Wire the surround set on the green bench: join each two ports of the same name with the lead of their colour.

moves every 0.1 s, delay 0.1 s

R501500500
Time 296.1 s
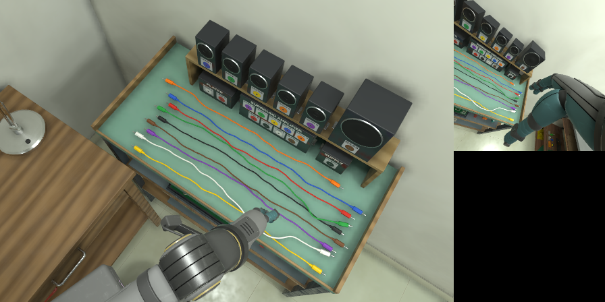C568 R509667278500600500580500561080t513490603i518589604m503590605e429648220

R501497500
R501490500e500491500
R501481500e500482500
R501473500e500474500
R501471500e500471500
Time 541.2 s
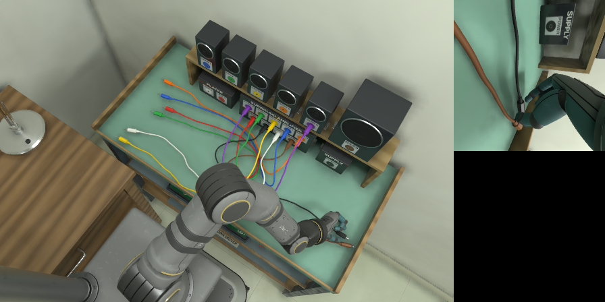C568 R580764294561572467551495586013t513521604i513557606m505537562e500662294

Rt500504500i500496500
Ri500496500
Rt501504500i500495500
Rt501504500i500495500
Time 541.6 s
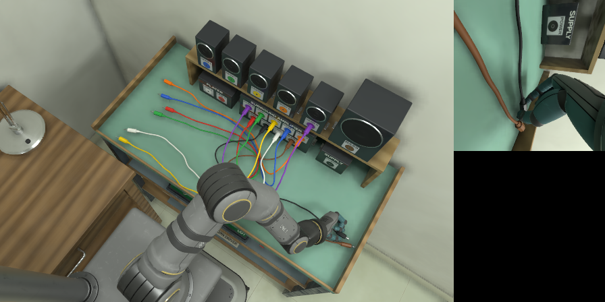C568 R580765294561572467551495586006t512525604i513551605m505537562e500663295

Rt501503500i500499500
Rt502505499i501495498
Rt502510497i502490496m500500497
Rt502514495i502487494
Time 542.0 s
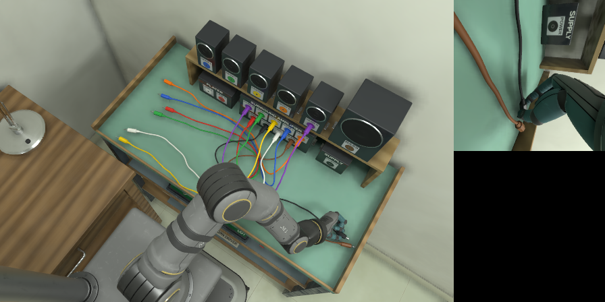C568 R580765295561572467551495586004t511527605i513549606m505537562e500663295

Rt502509497i501492497
Rt502505498i501495498m500500497
R500498500500498500500
R500495499500495500500t502505499m500500497
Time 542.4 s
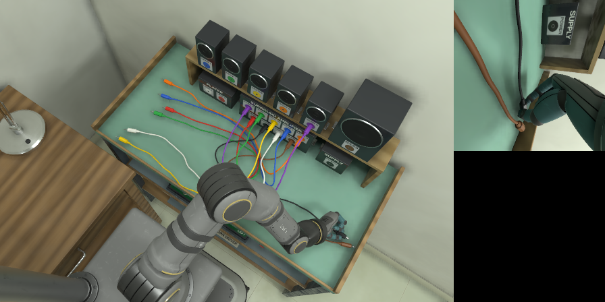C568 R580765295561572467551495586002t512527604i513548605m506537559e500663295

R499489500500489500500i501495499m500500497
R498484501500484500500
R494482504500479500500
R491481508500476500500
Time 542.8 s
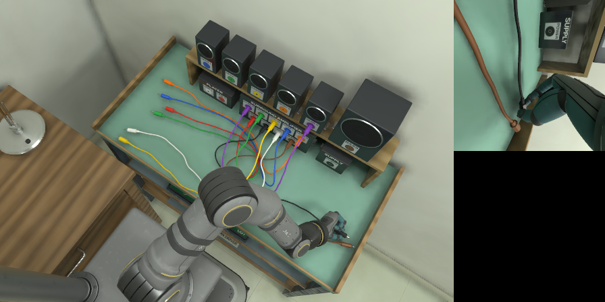C568 R580762295564572473543495590003t513527604i514548605m506537556e501661291

R488482511500474501500e498487483
R486483514500474501500t500506498
R485485514500474501500t501508498i501493498m500500499
R485486515500474501500t500506498i500494498
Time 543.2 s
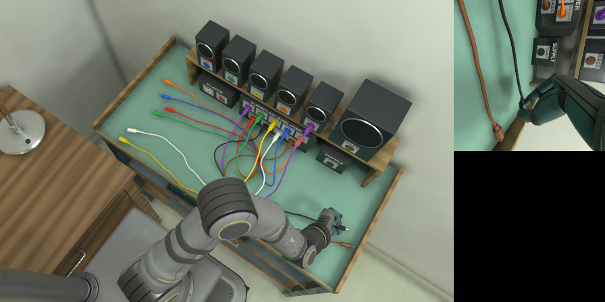C568 R577756298569572491518496598003t513527604i514548605m506537555e500656285

R486487516500474501500t501507498i501493497m500501498
R488488517500474501500t501506499i501494498m500500499
R489490518500474501500t501505498i501495498
R490491518500473500500m500500501
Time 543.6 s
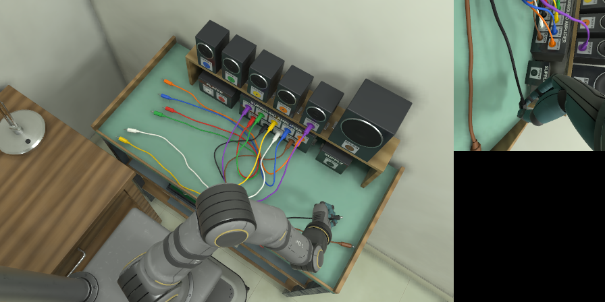C568 R573752304568572510489496599003t512527604i514548605m506538554e500654282

R491494519500473500500
R493496520500474501500
R494498522500474501500
R495499523500474501500
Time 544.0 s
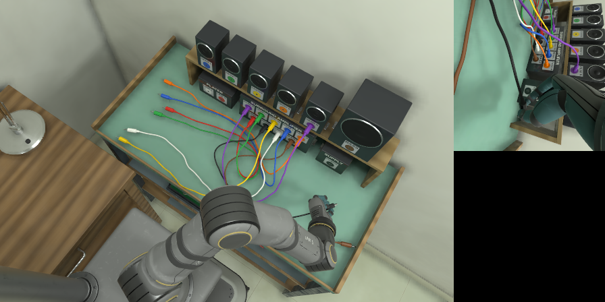C568 R569750311562573529461496592003t512527604i514548605m506538554e502656282

R496501524500474501500
R498503525500474501500
R499505527501474500500
R500507528501474500500
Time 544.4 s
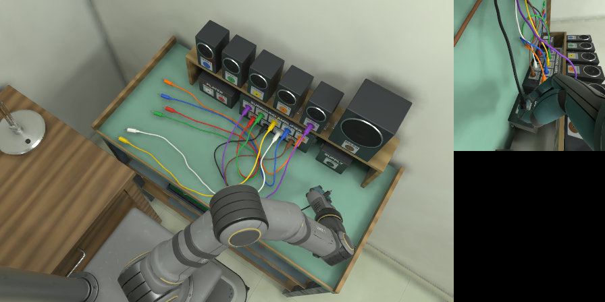C568 R568750319551573546437496577003t512527604i514548605m506538554e506661284

R503510529500476500500
R505513529500480500500
R509517528500487500500t501507499
R511519525500493500500t500506499
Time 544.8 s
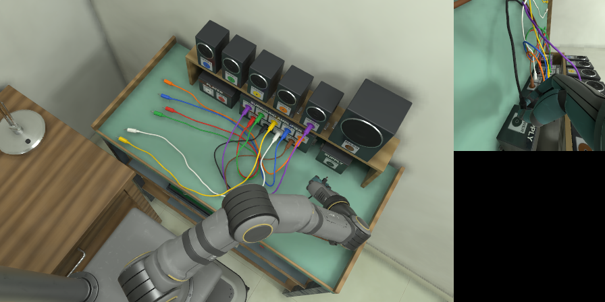C568 R568753328537573558419495558003t512527604i514548605m506538554e512670287

R512516521
R510511517
R507505511
hold
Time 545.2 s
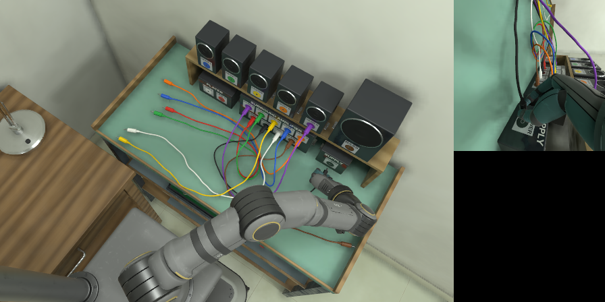C568 R571758335533573560415495552003t512527604i514548605m506538554e515679289

hold
hold
hold
R501501502
R503501504
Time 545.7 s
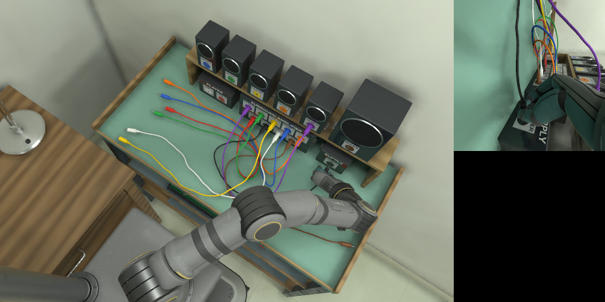C568 R572758337533573560415495553003t512527604i514548605m506538554e516680289

R504501506
R504501506
R504500506
R503500505
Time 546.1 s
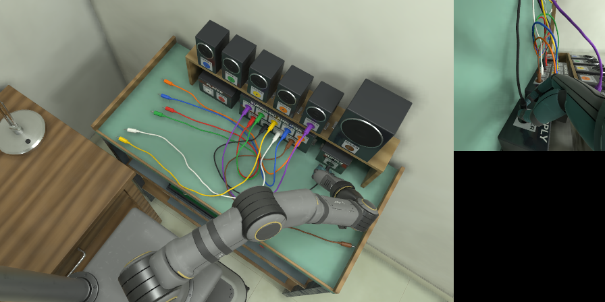C568 R573759338533573560415495553003t512527604i514548605m506538554e516682289

hold
Rt501506498
R501500502t501508498i501494498
Rt501509497i501492497m500500499
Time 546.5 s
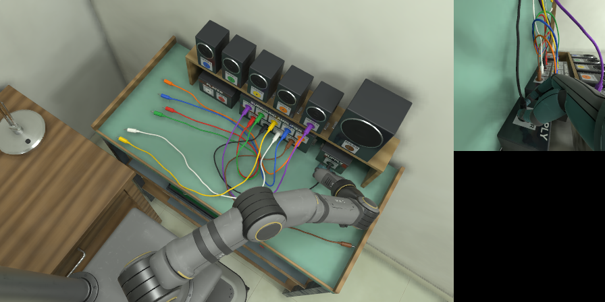C568 R574759339533573560415495553003t513527604i514548605m506538554e516683290

Rt500510497i501490497
Rt500511497i501489496
Rt500512496i502488495m500500499
R501500502
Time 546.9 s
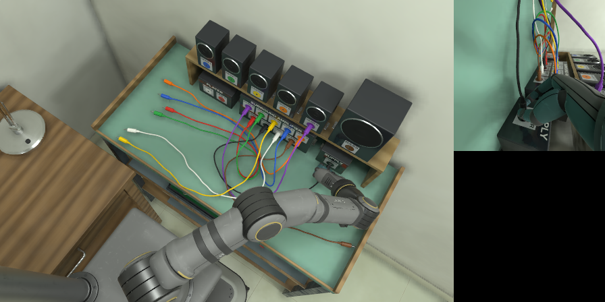C568 R574759339533573560415495553002t513528604i513548605m506538554e516683290

R502500503
R503500505i502489496
R503500505
R503500505
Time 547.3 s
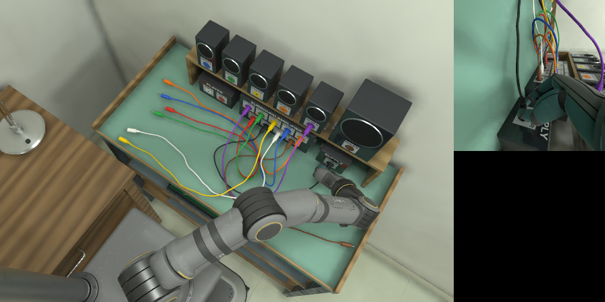C568 R574759340533573560415495553002t513528604i514548605m506538553e517683290

hold
hold
hold
R503500505501496500500t499514495i502485494
R505500505501493500500t500520492i503479490
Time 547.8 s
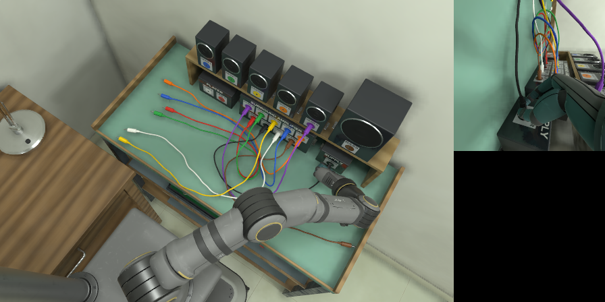C568 R574759340533573560415495553002t513528604i514548605m506538553e517684290

R507501506500490500500t500521491
R507501507500489500500i504479489
R507501508500490500500t500521491
R506500508501491499500
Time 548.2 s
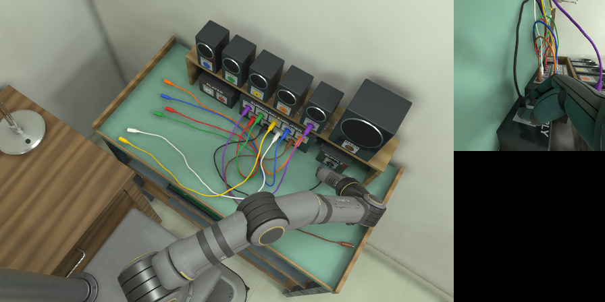C568 R575759340528573562412495546001t514529603i515548605m506538553e519689288

R506500509501493499500t502521491
R506500509501494499500
R505500509
R504501507500498500500
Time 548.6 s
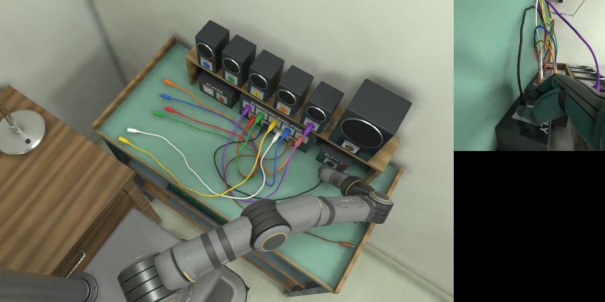C568 R576759341522573564407495538000t516531603i514549605m506538553e521695287

Rt498518493i504476489
hold
hold
hold
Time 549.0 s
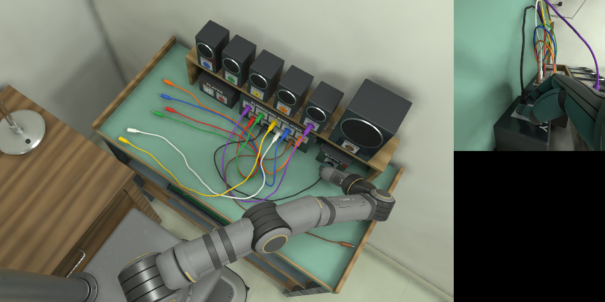C568 R576758342520573565407495535000t518532603i513550605m506538553e521698286

R502501503t497517493
R500501501
R499500500
R499500499
R499500499
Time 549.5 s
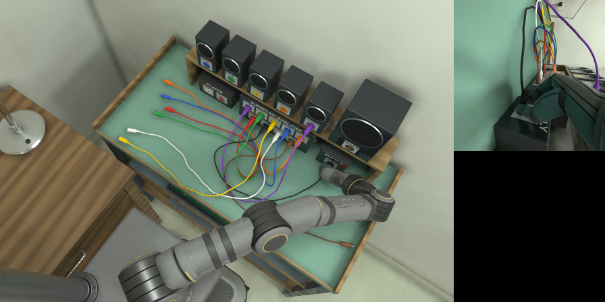C568 R576758341520573565407495535000t517532603i513550605m506538553e521697286

hold
hold
Rt497515493i504478490
Rt496508497i503485495
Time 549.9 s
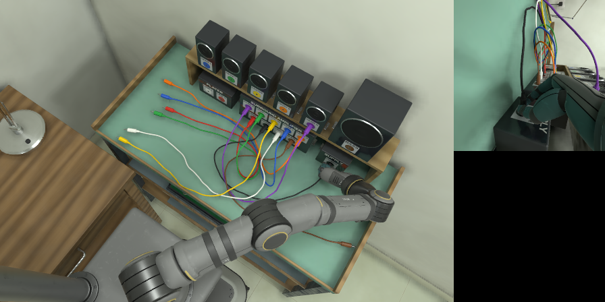C568 R576758341521573565407495535000t517532603i513550605m506538553e521695287

Rt495506498i502487496
Rt496505499i501490497
Rt499502500i500496499
R501500501t501500500i500500499
Rt501500499i500501499
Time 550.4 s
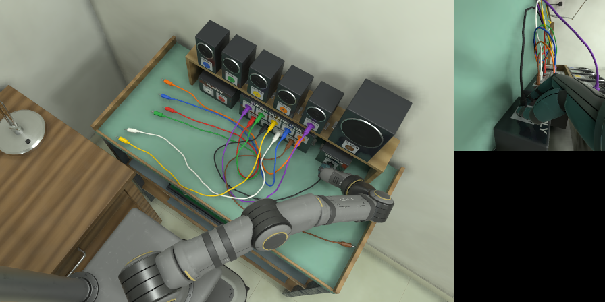C568 R576758341521573565407495535001t515530604i513550606m506538553e521695287

Rt500499499i500501499
Rt500498500i500502500
Rt499494500i500505500m500500501
Rt498492501i500505500m500500503
Rt497494501m500499504
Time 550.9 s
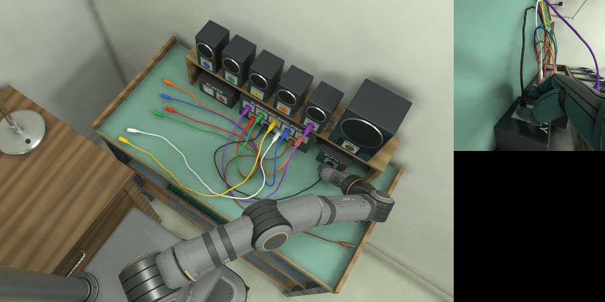C568 R576759341521573565407495535005t516528604i513554605m506538553e521696287

Rm500500505
R500499500500501500500t498498500m500500505
R500499501500505500500t498498500m500500505
R499499501500510500500t497498500m500500502
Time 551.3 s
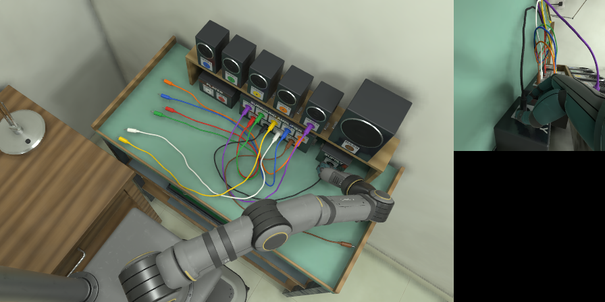C568 R576759341521573565407495535012t515523604i513558605m506537558e521695287

R498497500500511500500t497498500m499500502
R497493498500511500500t497497501
R495487494500512500500
R492481490500515500500t500499500m500500501
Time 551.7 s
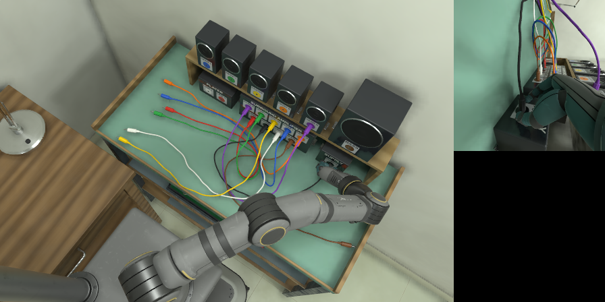C568 R576758341526573563410495544013t513522604i513558605m505537561e519688288

R490476483500518500500t501501500
R489474478500521500500
R493478471500523500500
R497485465500524500500
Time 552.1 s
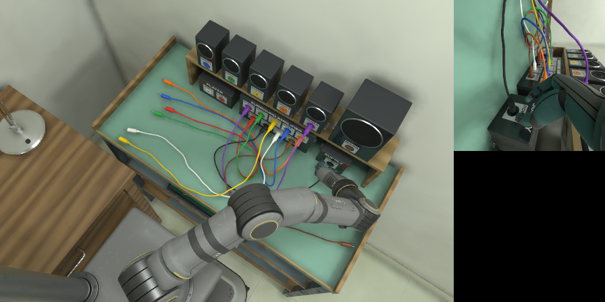C568 R574752338537573558419495558014t512520605i513558605m505537562e513674289

R502492460499525500500
R506496457499525500500
R508499456500525500500
R509501455500525500500
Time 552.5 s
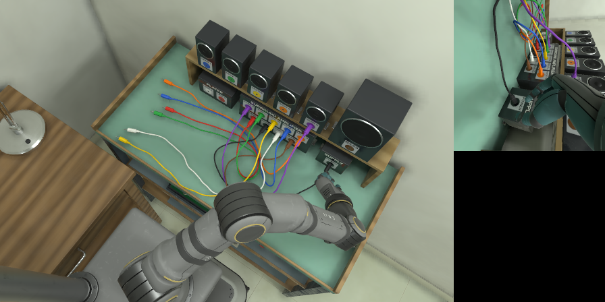C568 R574747325553573544440495580014t512521605i513558605m505537562e507663285

R510503455500525500500
R510504456500525500500
R510506456500525500500
R510507456500526499500
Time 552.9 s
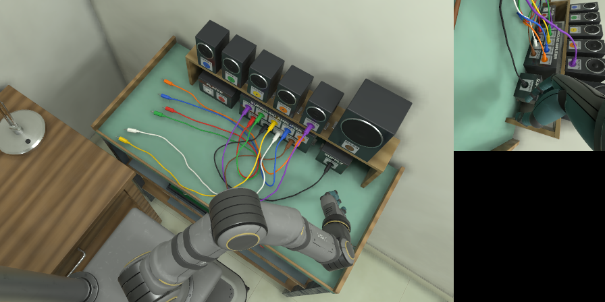C568 R577748310563572528464495593014t513521605i513558605m505537562e505658281

R509510457500526499500
R509512458500525499500
R509516464500525500500
R507520470499524500500
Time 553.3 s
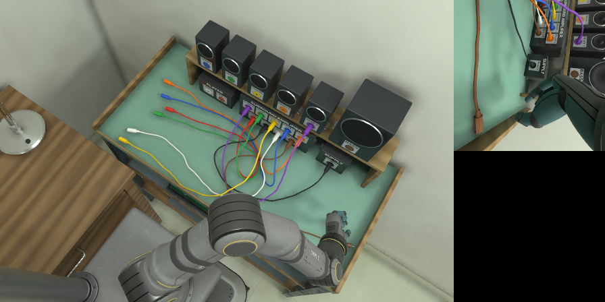C568 R581751295569572510491495599014t513521605i513558605m505537562e505657279

R505524481499521500500
R502527490499517500500
R500525497500511500500
R500521500
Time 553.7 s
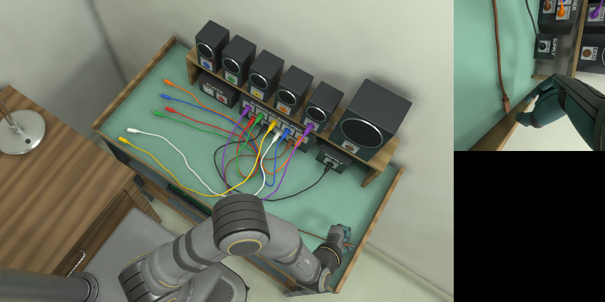C568 R583758287569572493515495599014t513521605i513558605m505537562e507659280

R500513500
hold
hold
hold
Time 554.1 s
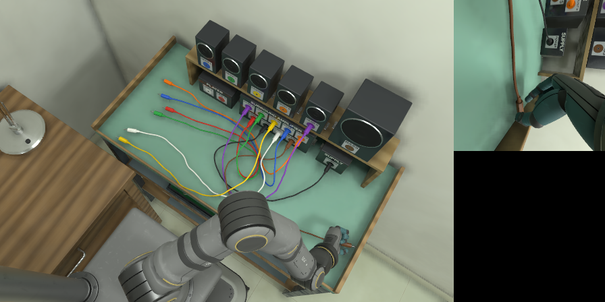C568 R582763287569572490520495598014t513521605i513558605m505537562e509662282

hold
R500503501t500505500i500496500
R500506501
R500506501t500505500i500496500
Rt500505500i500495500
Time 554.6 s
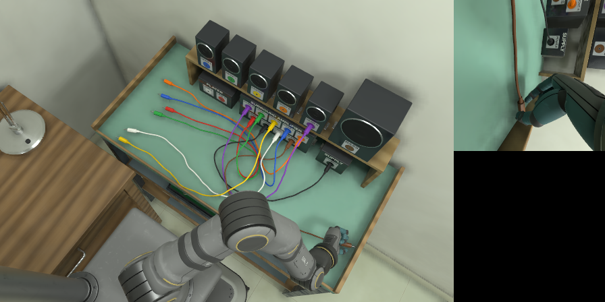C568 R582764287569572490520495598011t513523605i513557605m505537562e509663282

Rt500505500
Rt501505500i500495500
Rt501506500i500495500
Rt501503499i500498499
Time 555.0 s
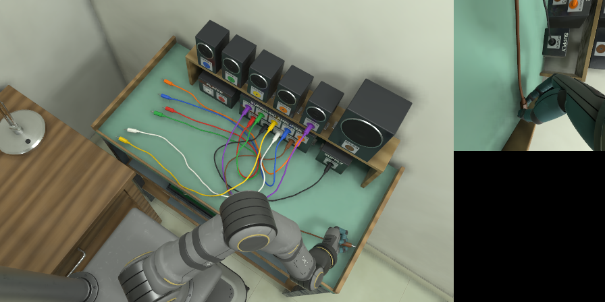C568 R582765287569572490520495598003t511528605i513551605m505537562e510664282

Rt502508497i501493497m500500499
Rt503513495i502488495m500500497
Rt502510497i501491497
Rt502506498i501495498
